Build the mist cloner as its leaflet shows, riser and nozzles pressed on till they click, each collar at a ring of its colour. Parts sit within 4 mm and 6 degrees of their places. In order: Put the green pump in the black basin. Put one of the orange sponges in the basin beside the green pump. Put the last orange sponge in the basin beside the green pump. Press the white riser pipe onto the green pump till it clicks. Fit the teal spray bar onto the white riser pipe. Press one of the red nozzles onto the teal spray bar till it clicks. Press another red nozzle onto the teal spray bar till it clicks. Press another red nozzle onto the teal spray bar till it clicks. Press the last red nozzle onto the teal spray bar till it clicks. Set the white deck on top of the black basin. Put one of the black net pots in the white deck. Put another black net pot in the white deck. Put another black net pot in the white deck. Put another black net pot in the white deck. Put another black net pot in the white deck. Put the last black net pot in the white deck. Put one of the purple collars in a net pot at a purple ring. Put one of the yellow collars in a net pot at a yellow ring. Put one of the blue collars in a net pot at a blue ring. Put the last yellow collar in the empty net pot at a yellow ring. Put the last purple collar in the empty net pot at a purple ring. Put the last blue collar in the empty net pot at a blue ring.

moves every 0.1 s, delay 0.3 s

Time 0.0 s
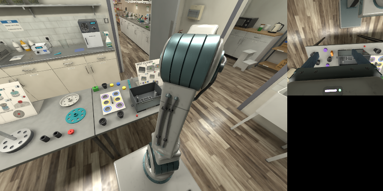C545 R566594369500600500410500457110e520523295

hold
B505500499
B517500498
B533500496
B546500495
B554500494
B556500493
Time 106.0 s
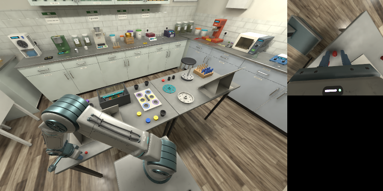C545 R386693290500600500403500523036e439563293

hold
hold
hold
hold
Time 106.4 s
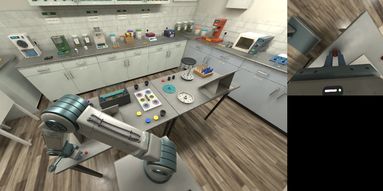C545 R386693290500600500403500523015e439563293

R500491500
R500480500
R500466501
R502457502
R505450505e527470505
R509448509500499500500
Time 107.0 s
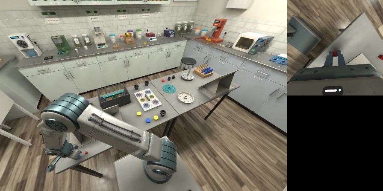C545 R386687290500600500403500523015e443558292

R512448514
R515449517500498500500
R518451519
R519452521500499499500
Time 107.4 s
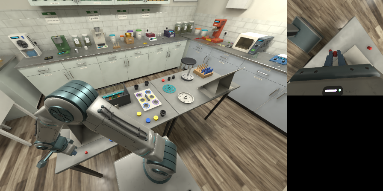C545 R389666293499600500402499522015e455545294

R520454523500499499500
R521455525500498499500
R521457528
R520460532500498500500
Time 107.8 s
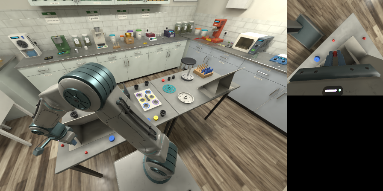C545 R396645301499600500402499520015e471535295

R519466538
R518472543500498499500
R515482549500498499500
R510492552500498500500
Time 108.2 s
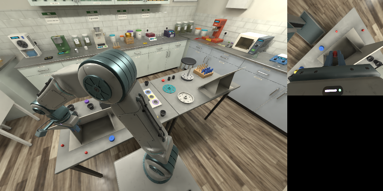C545 R404629312499600500402499518015e481530294

R506504554
R502514553500498500500
R500520552
R498523551501498500500
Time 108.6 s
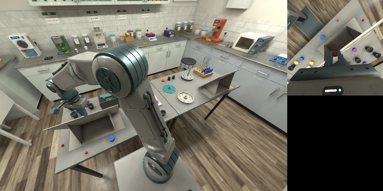C545 R410621334499600499401499515015e484530301

R498524550501498500500
R497525550
R497525550500499500500
R497525550500498500500
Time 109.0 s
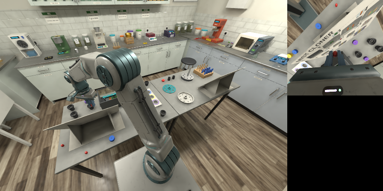C545 R410630356499600499401499512015e477538314

R497525549
R497526549501498501500e491534534
R497527549
R496526548
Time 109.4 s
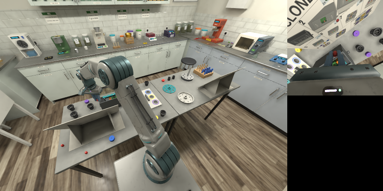C545 R409639375500600499401500510015e473547324

R496525546501499500500
R496524543
R497521536500499500500
R498518528
